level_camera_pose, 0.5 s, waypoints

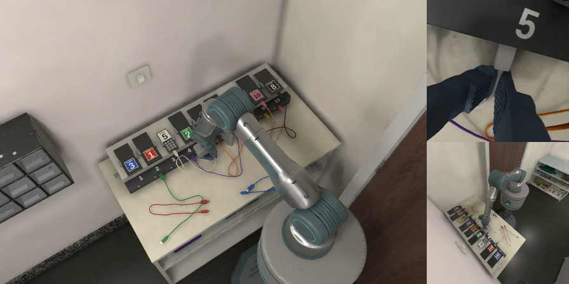R -48 1578 794, 15 99 8, 83 -17 53, 4. Base. Camera 2403, -3 88 48, 100 3 0
R488894449515599508583483553004 B500500500

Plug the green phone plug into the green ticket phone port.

R485893452514599509583483553000 B499500500
